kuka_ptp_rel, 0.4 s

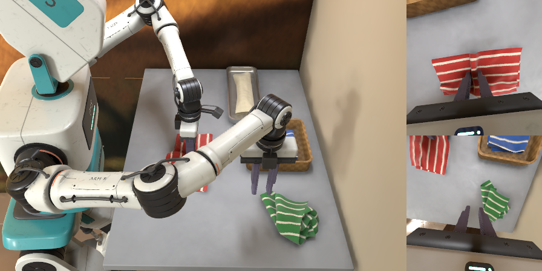R joints 108 24 -100 61 -74 96 -48, 577 -192 132, -1 -1 -100, 99 -10 0, 27. L joints 118 18 -121 105 -67 64 64, 411 60 14, 0 0 -100, -18 -98 0, 21. Torso joints 302. Base. Camera 357 -829 938, 8 72 -68, 99 -10 0

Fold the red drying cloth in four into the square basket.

L: PTP_REL {A1 0.03, A2 0.17, A3 -0.05, A4 0.10, A5 -0.07, A6 -0.02, A7 -0.05}
L: GRIP(36.0)
